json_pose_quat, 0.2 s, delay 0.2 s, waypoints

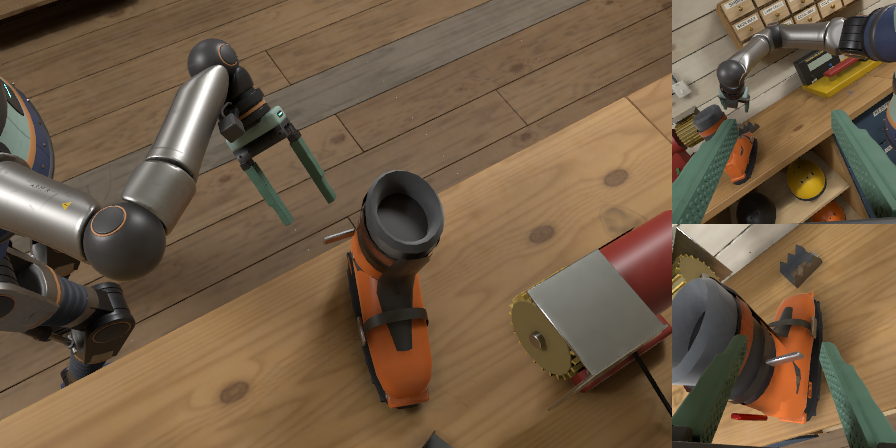R 429 -466 274, 18 -80 -58, -76 25 -59, 62. L 388 81 391, -35 -93 -7, -87 35 -35, 80. Camera 140 -890 1130, 31 38 -87, 85 -53 7
{"right": {"position": [0.429, -0.466, 0.274], "rotation": [0.122, 0.420, -0.782, 0.444], "gripper": 0.062}, "left": {"position": [0.388, 0.081, 0.391], "rotation": [0.481, 0.302, -0.666, 0.483], "gripper": 0.080}}

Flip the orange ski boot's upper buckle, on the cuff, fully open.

{"right": {"position": [0.414, -0.434, 0.300], "rotation": [0.118, 0.418, -0.783, 0.444], "gripper": 0.080}, "left": {"position": [0.389, 0.081, 0.391]}}
